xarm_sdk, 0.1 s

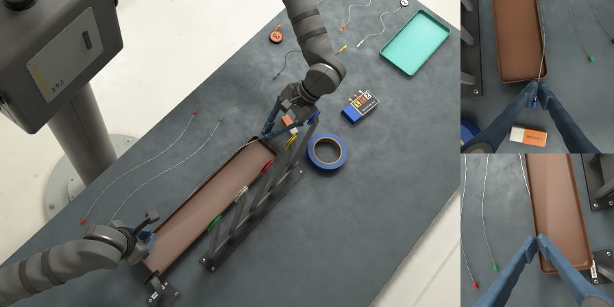R 415 -152 59, 4 39 -92, 100 -10 0, 2. L 484 284 27, -20 -51 -84, -93 38 0, 0. Camera 667 -299 1284, -17 34 -92, 80 60 8
right.set_servo_cartesian([414.6, -151.9, 59.3, 179.9, -23.2, 84.5])
right.set_gripper_position(11)
left.set_servo_cartesian([484.0, 284.4, 27.0, -179.8, -33.1, -112.4])
left.set_gripper_position(0)

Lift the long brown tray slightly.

right.set_servo_cartesian([414.6, -152.0, 59.6, 179.9, -23.2, 84.5])
right.set_gripper_position(0)
left.set_servo_cartesian([483.9, 284.4, 27.2, -179.8, -33.1, -112.4])
